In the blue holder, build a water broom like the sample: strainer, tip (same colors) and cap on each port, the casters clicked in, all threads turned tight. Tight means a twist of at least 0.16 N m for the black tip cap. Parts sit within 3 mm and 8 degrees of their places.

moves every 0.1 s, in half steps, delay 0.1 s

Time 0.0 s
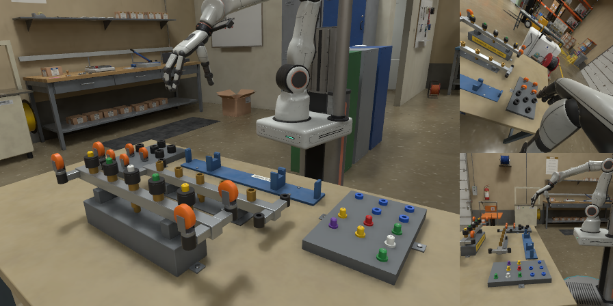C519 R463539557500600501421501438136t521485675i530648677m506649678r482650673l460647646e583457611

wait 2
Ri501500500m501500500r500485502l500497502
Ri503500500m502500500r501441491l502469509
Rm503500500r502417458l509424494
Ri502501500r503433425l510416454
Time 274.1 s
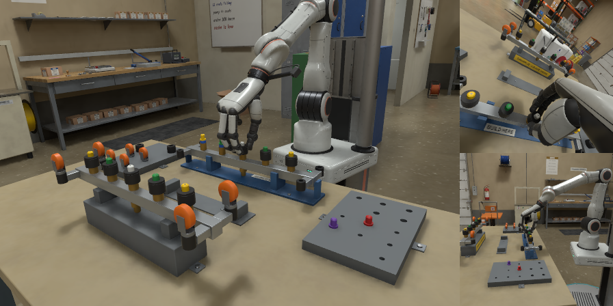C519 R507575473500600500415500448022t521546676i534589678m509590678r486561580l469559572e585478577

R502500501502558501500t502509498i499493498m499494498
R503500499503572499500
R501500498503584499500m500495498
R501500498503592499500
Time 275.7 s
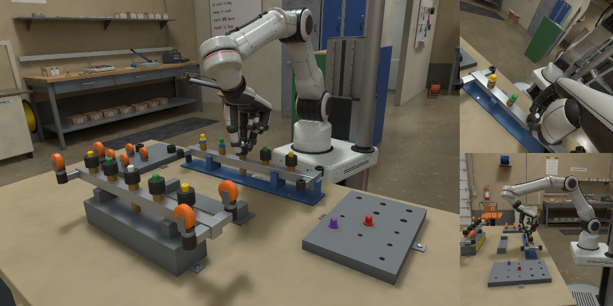C519 R506575472498600503564499577022t521545676i534589678m509589677r486561580l469559572e548494526

R501500503497578498500t502509498m500495499
R501498503497546498500t502507498i499494498m500496499
Rt502507498
Rt502506499i499495499m500497499
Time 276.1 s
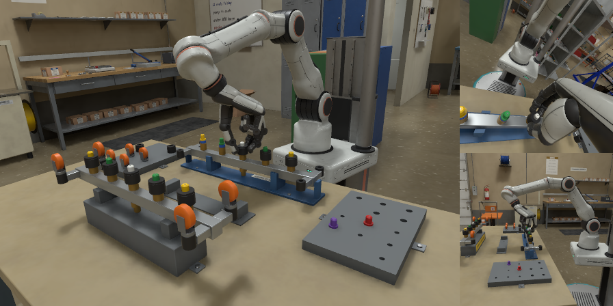C519 R506575472499600503591500540023t521545676i534589678m509589678r486561580l469559572e545494529

hold
R499500502498504499500t502508498m500496499
R501500503498528499500t502507498m500497499
R501500503497548501500t501505498i499495498
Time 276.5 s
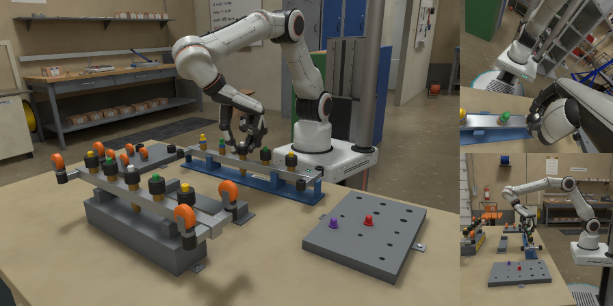C519 R506575472500600502593499536023t522545676i534589678m509589678r486561580l469559572e545493531

R501500503497536501500t501504499i499496499m500498499r500500501l501500501
R499498502498516499500t501505499
Rt502509498i499494499m500496499
R501500503499500502500t502512497i498493498m500495498
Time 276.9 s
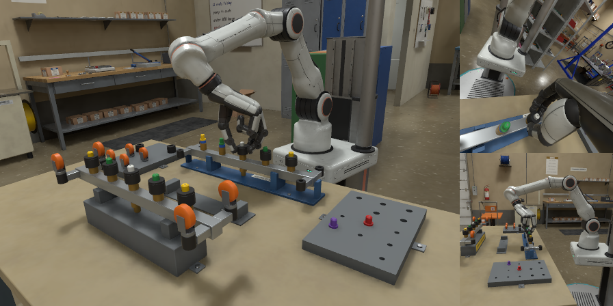C519 R506575472500600502599499515024t522545676i534589678m509590678r486561581l469559573e545492533

Rt501510497r500500499
Rt501509498
Rt501507498i499495498m500497499
R500498500500496500500t501502500i500498500m500499500
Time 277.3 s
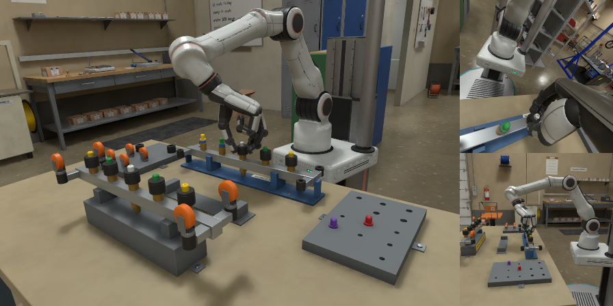C519 R506576473500600502599500516023t521545676i533589678m509589677r486561580l469559573e545491534

R500498500500494500500t500499500i500501500m500501500r500500501
R501498503500494500500t500499500i500501500m500501500
R501498503500490500500t500498500i500501500m500502500
R502498501500468500500t500498500i500502500m500502500
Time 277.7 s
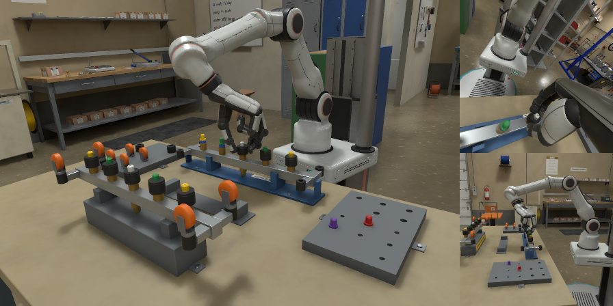C519 R506575473500600502598500520026t522543676i534591678m509591678r486561581l469559573e545492533

R502500501500444500500t500496500i500504500m500504500
R503500499500430500500t500498500r500500499
R503500499500424500500t500498500i500503500r500499502l500499502
R503498499502414501500r500497505l500500504
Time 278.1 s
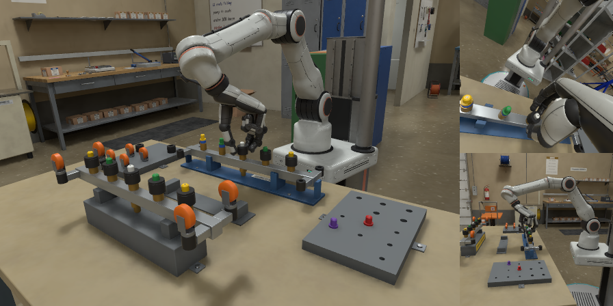C519 R506575472500600500576500565034t522540676i534595679m509595678r486560581l469559573e547494527

R503498499503404502500t500498500r500496506l501498507
R504498501503400502500r500498508l500499505
R505498503502398501500i500499499l501497505
R505498503502394501500r500501505l501498504
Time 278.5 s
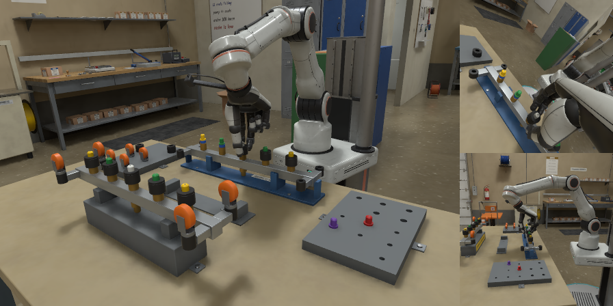C519 R506575472500600500521500598036t522538676i534596678m509595678r486557590l469557580e554492526

R503498502502396501500r500500503l501499504
R502496504501396503500
R504496505501396503500
R504496505499396502500
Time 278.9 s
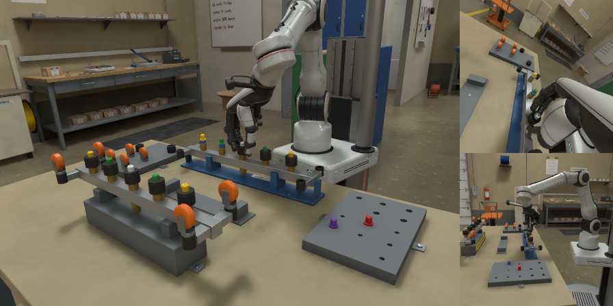C519 R507575472500600501436499577035t522538676i534595678m509595678r486557593l470556585e569482542

R502496504499398502500
R501496506499402502500
R503496507497406501500
R501498506497410501500
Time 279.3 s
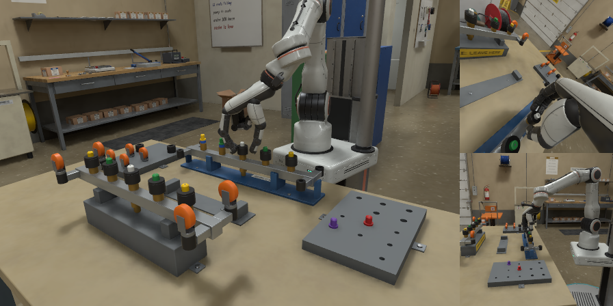C519 R507575472500600502402500521035t522538676i534595678m509595678r486557593l470556585e575478558

R501498506496416502500
R501496506494424501500
R499496504496436499500
R498496503497448501500
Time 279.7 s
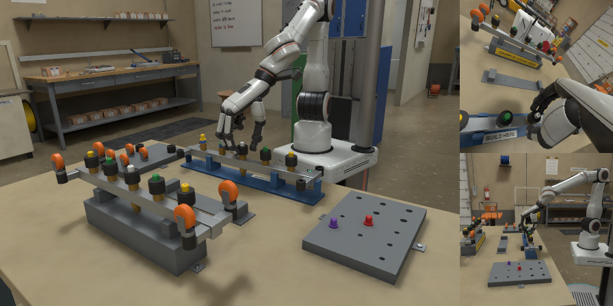C519 R507575473500600502408501462035t522538676i534595678m509595678r486557593l470556585e583478574

R499498502497456501500
R501498503496464499500
R498498503496468499500
R498498503497470501500
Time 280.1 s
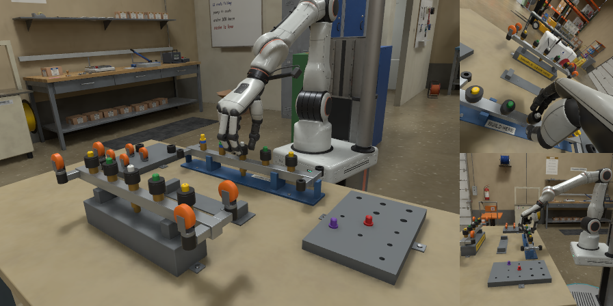C519 R507575473500600502427501432035t522538676i534595678m509595678r486557593l470556585e587478577

R498498503497470501500
R499498502498472499500
R499498502498472499500
R499498502498472499500
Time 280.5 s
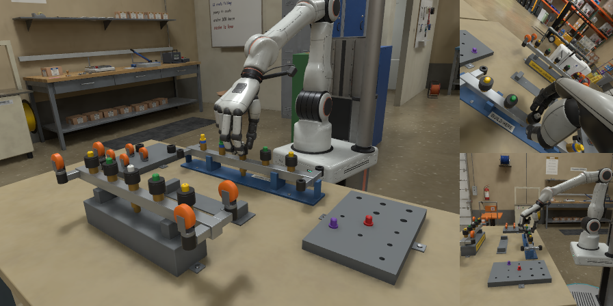C519 R507575473499600502444501417035t522538676i534595678m509595678r486557593l470556585e587478576

R498498503498470499500
R499500502498468499500
R497500501498466499500
R497498501499462497500
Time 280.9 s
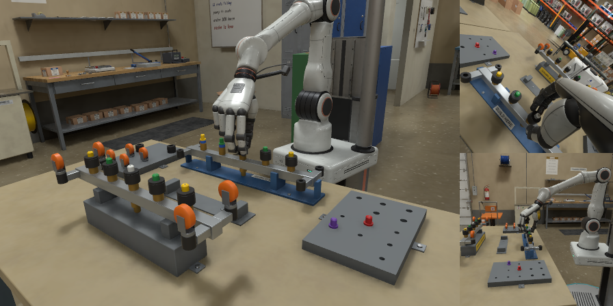C519 R507575473499600501463501407035t522538676i534595678m509595678r486557593l470556585e586478574

R499498502499456497500
R498500503498452499500
R496500502498448499500
R497500501501442498500
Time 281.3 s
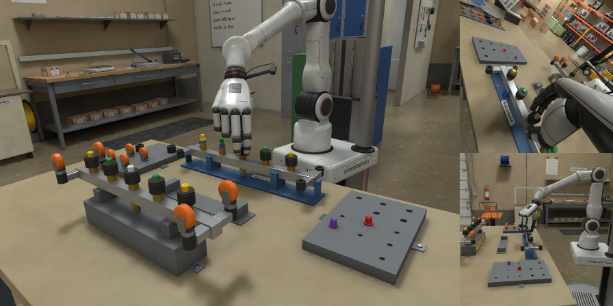C519 R507575473499600501497501400035t522538676i534595678m509595678r486557593l470556585e580477569

R499500502501444498500
R499500502501466498500
hold
R501500503501498498500
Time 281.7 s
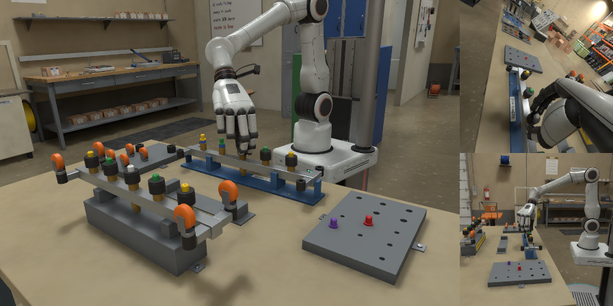C519 R506575473499600501528501404035t522538676i534595678m509595678r486557593l470556585e571478562

hold
hold
R501500503501504498500t500501500i500499500m500497500
R501500503501506498500t500507500i500493500m500495500
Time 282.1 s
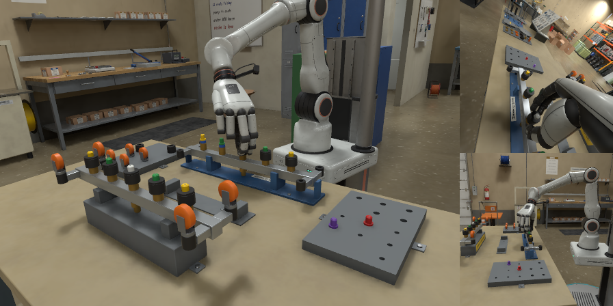C519 R506576473500600501528501404035t522538676i534595678m509594678r486557593l470556585e571478562

R501500503500506500500t500509500i500491500m500495500
R501498503499506502500t500503500i500496500m500499500
R501498503500508500500t500499500i499503500m500501500
R501500503500512500500t501508498i499494499m500494498r500501499l500500498
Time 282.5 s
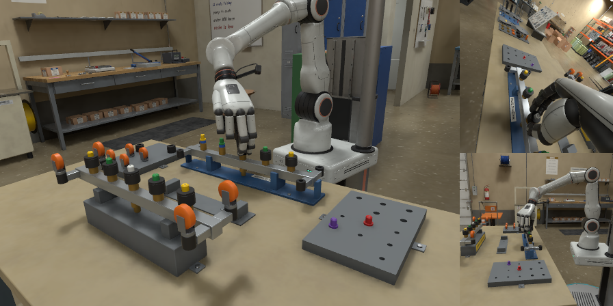C519 R506576473500600501524501403026t522544676i534590678m509592678r486557593l470556585e572478562

R501500503500528500500t502520494i498488497m499488496r500500496l501500496
R503498502500544500500t502527490i498484495m499485494
R502498504499550502500r499500496l501501496
R502498504499550502500t503527491i498485496r499500496l501501496
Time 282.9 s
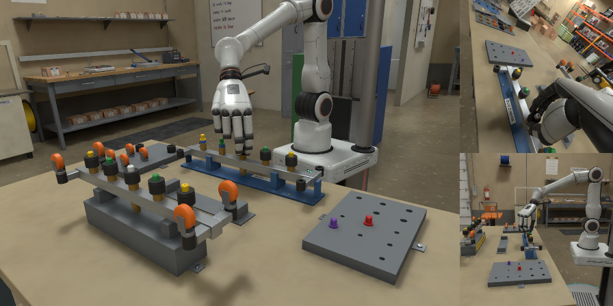C519 R507576473501600501494501400021t521547675i534589678m509589677r486557589l470556580e579477567

R502496504501546503500t504526491i497485495r500500496
R502496504501544503500r500501496l500501497
R502498504501538503500m499486494r500501496l500501497
R502498504501534503500
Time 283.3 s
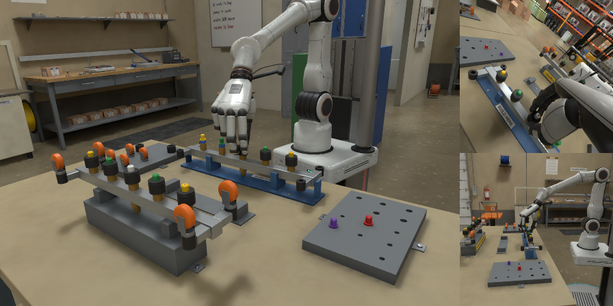C519 R507576473501600501465501406021t521547675i534589678m509590677r486557585l470557576e584478572

R501498503502532501500r500501497l500501497
R501498503500530500500
R501498503502528501500m500486495r499502498l500501498
R501498503502528501500
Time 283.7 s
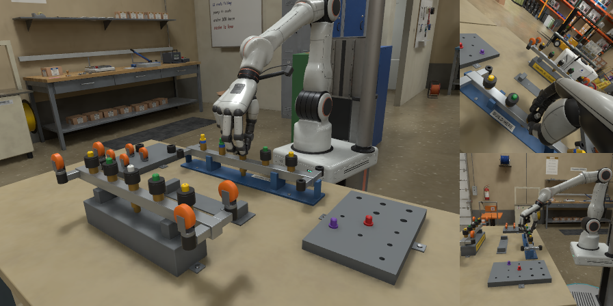C519 R507576473501600501442501418021t521547675i534589678m508589677r486559581l469559573e587478576

R501498503502528501500
R502498504502528501500r500502499
R502498504502528501500
R502498504502530501500
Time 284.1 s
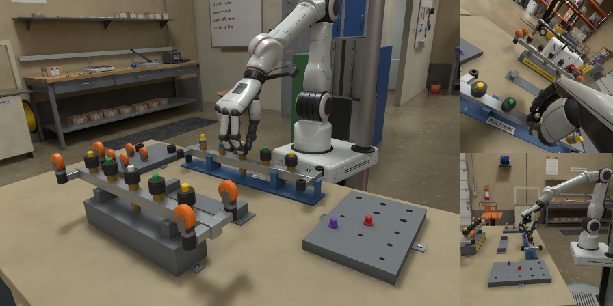C519 R507576473500600501426501433021t521547676i534589678m508589678r486561580l469559572e587478578

R502498504502534501500
R502498501500538500500
R502498501500544500500
R502498501503550499500
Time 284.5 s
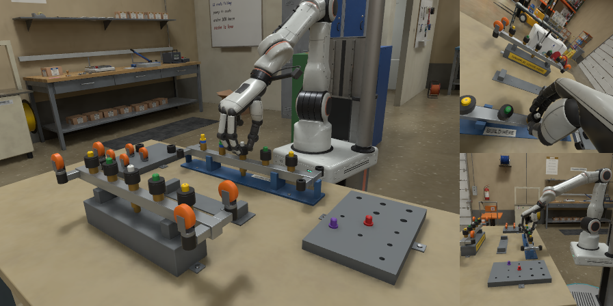C519 R507575473500600500412500453021t522547676i534589678m508589678r486561580l469559572e586478577

R502498501503560499500
R502498501502562501500
R502498501502540501500
hold
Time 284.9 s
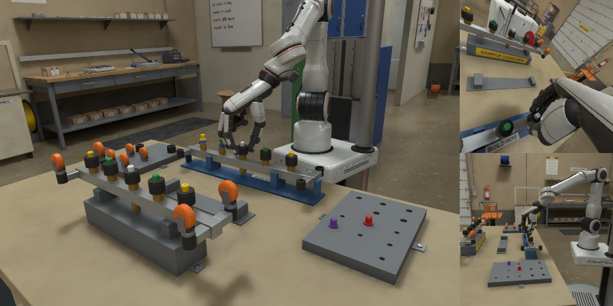C519 R507575472499600499400499495021t522547676i534589678m508589678r486561580l469559572e580477570

hold
R501498503501532498500t503525492m500487495
R501498503501564498500t503526491m500487494
R500498500503576499500
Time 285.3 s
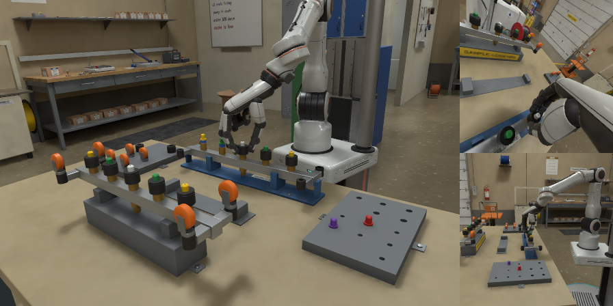C519 R507575472499600500401499512021t522546676i534589678m509589678r486561580l469559572e579477567

R500498500503574499500
R500498500501548498500
hold
hold
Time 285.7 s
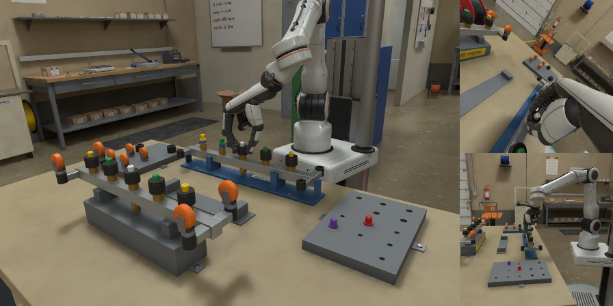C519 R507575472499600500415499552021t522546676i534589678m509589678r486561580l469559572e573479552

R501498503501532498500
R501498503501566498500
R498498499503578499500
R498498499503572499500
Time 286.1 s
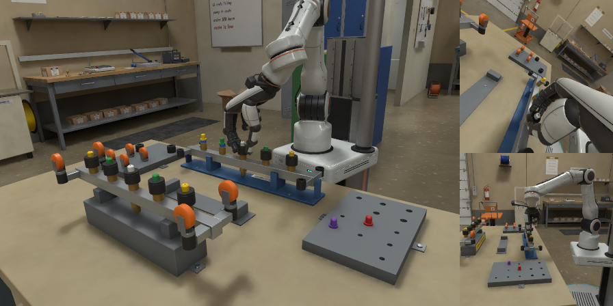C519 R507575472499600501441499581021t522546676i534589678m509589678r486561580l469559572e568482541

R499498502500544500500
R501498503498516499500
Rt503524492i498486495m499488495
R501498503501500498500t503525491
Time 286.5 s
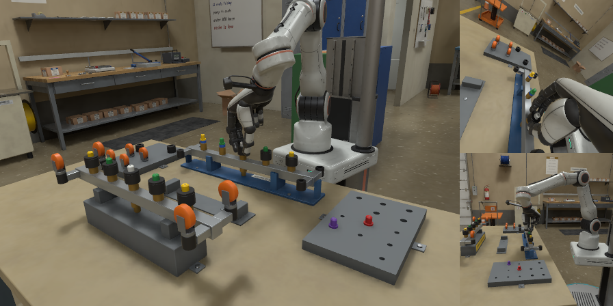C519 R506576472499600500459499591021t521546676i534589678m509589678r486561580l469559572e565484536

Rt503526491i497485495m499487495
hold
R502498504500504500500t503525492m500488495
R502498504500532500500t504527491m500487495
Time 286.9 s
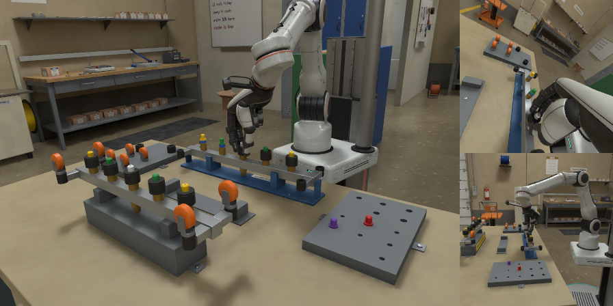C519 R506576472499600501460499591021t521546676i534589678m509589678r486561580l469559572e565485535

R501498503500564500500
R498498503500578500500
R498498503501572498500
R501498503501544498500
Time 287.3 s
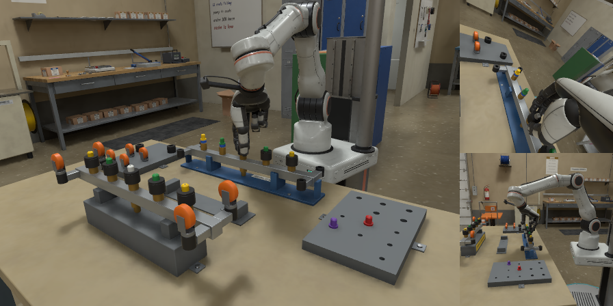C519 R506576472498600501504499600021t519546676i534588678m509590678r486561580l469559572e559489529

Rt506524492i498487496m499487494
Rt508525492m499486494
Rt508527491i497486496m499485494
R501498503498504499500t508527491
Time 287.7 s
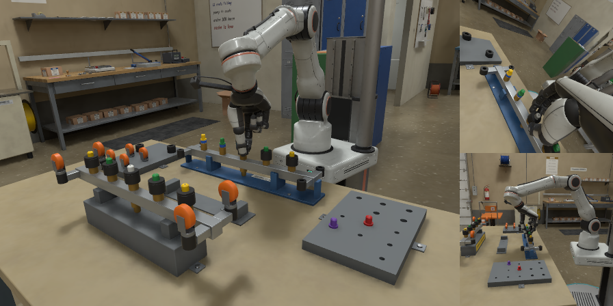C519 R506576472499600502516499599021t518546676i534587678m509590678r486561580l469559572e556491526

R501498503500530500500i497486495
R499498504500552500500
R501498503500538500500t509527491
R502498504498514499500
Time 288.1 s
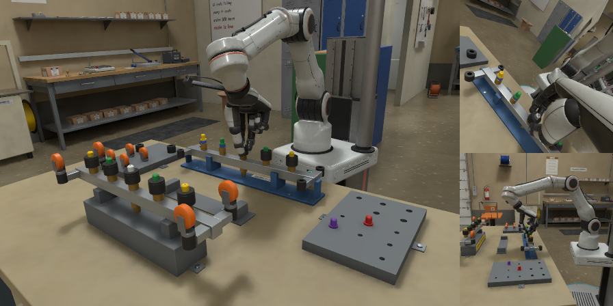C519 R506576472499600502539499592021t516546676i534586677m509590678r486561580l469559572e553493525

Rt513528491
hold
Rt510521494i497490497m499489495
Rt503507498i499497499m500496498
Rt499500500i500501500m500501500
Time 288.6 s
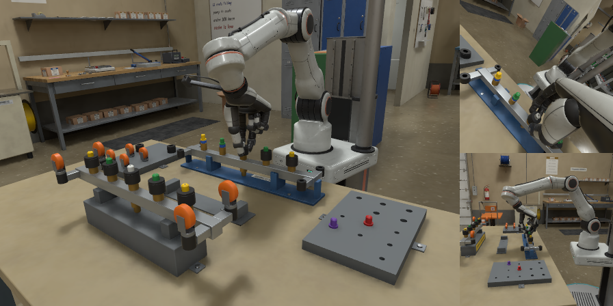C519 R506576472499600501541499591021t517546676i534587678m509590678r486561580l469559572e552493525

Rt500499500i500501500m500501500
Rt500499500i500502500m500502500
Rt500499500i500502500m500502500
R501498503t501495500i500505500m500505500r500499502l500499502
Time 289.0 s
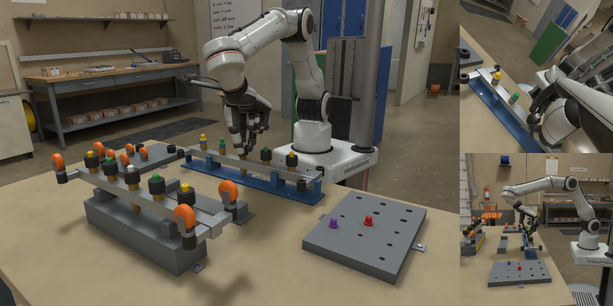C519 R506576472499600501542499591027t516543676i535589678m509592678r486561580l469559572e552493525

Rt504490500i499510500m500506500r500498506
Rt504492500i499508500r500498504l501497507
Rt503496500i499504500r500498509l501499505
R501492503l501499503
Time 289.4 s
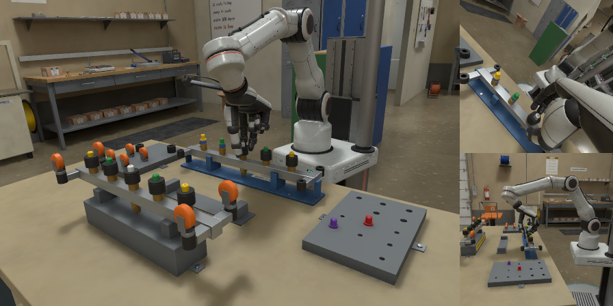C519 R506576472499600501542499591043t520534676i534599678m509598678r486559585l469556577e552493525

R501468503t501500500r500499506l500500502
R496442507500494500500r500500503l500500502
R470440530500466500500r500500502l500500502
R441458554500438500500l501500502
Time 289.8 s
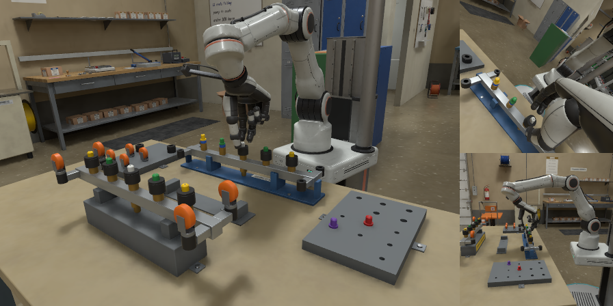C519 R503566474499600501531499595043t521534676i533599678m509599678r486557593l469556581e553491528

R426474570500420500500r500500501l501500502
R421486574502412501500l500500502
R423494574501414503500l500500502
R426498570501418503500
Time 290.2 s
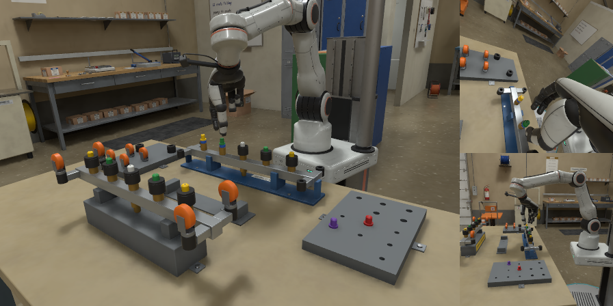C519 R489563487501600500477500597043t521534676i533599678m509599678r486557594l469556583e559485538

R429500568501422503500l501499501
R432502565499424504500
R434506562499426504500
R437508561499428504500
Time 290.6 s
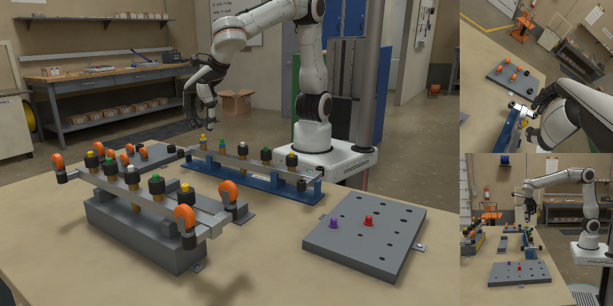C519 R471564502502600501422501563043t521534676i533599678m509599678r486557594l470555584e570478558

R438510559498430506500
R441514559497434505500
R446518555497438505500
R450518548498444506500
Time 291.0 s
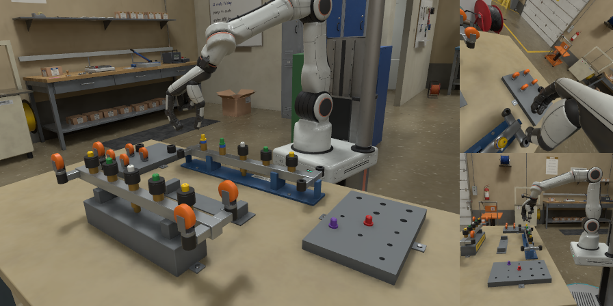C519 R460567513503600501402502522043t521534676i533599678m509599678r486557594l470555584e575478565

R457516541498454506500
R464518536498462503500
R470520530498468503500
R472520527498470503500
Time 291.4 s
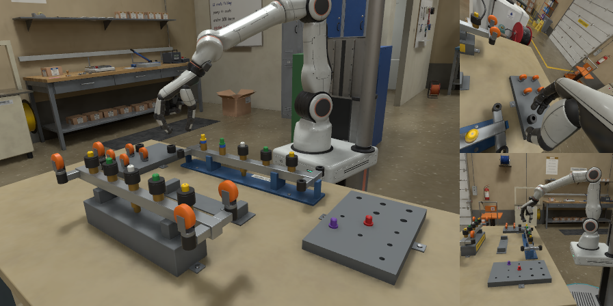C519 R450572522502600502401502484043t521534676i533599678m509599678r486557594l470555584e574478566

R473526525498472503500
R474532524498476503500
R481540521498482503500
R487542515499488502500
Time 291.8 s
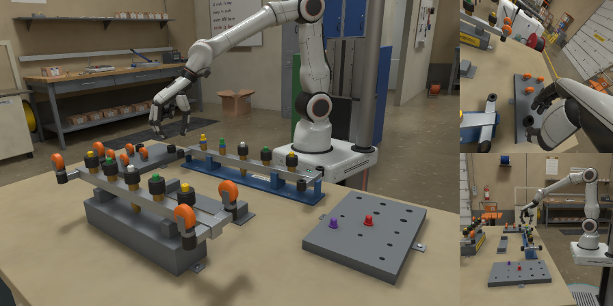C519 R445578526501600501405502468043t521534676i533599678m509599678r486557594l470555584e570478565

R494528508499494502500
R501508503499498502500
hold
hold
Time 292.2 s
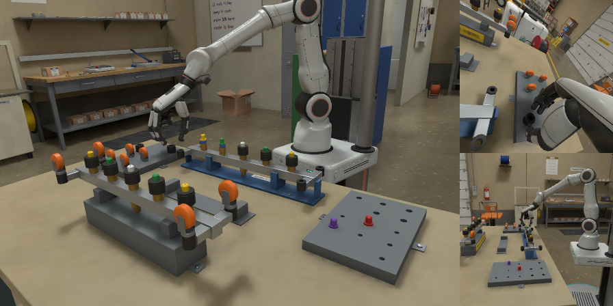C519 R444583527501600501407501463043t521534676i533599678m509599678r486557594l470555584e566478565

hold
hold
R500500500
R499500497
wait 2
